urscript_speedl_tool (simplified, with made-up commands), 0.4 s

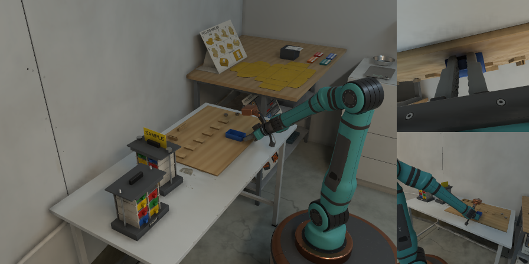R 236 1020 1767, -66 62 43, -55 0 -84, 13. Base. Camera 1045, -1 48 88, 100 2 0

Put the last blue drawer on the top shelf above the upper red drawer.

speedl(in_tool([-0.068, 0.099, -0.076, 0.00, 0.00, 0.00]), a=5)
rq_move(255)
set_base([0.000, 0.000, 0.000])
